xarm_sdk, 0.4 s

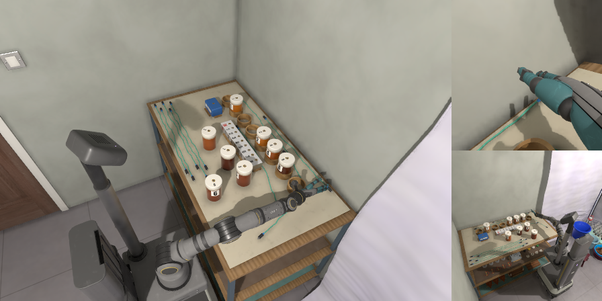R 786 67 91, 58 79 -23, 78 -61 -12, 38, tips 58 74 73, 28 119 83, 4 128 87. Base. Camera 58 -501 1187, 30 61 -73, 90 -43 0
arm.set_servo_cartesian([786.0, 66.8, 91.4, -151.8, -75.0, 24.7])
arm.set_gripper_position(397)
arm.move_thumb(57.6, 73.6, 72.6)
arm.move_index(28.2, 119.4, 82.6)
arm.move_middle(4.2, 128.2, 86.9)
base.move(0.0, 0.0, 0.0)

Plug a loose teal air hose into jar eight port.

arm.set_servo_cartesian([785.6, 67.0, 85.5, -151.9, -75.0, 24.8])
arm.set_gripper_position(399)
arm.move_thumb(58.2, 73.4, 72.8)
arm.move_index(28.2, 119.9, 82.6)
arm.move_middle(4.3, 128.8, 86.6)
base.move(0.1, 0.0, 0.0)
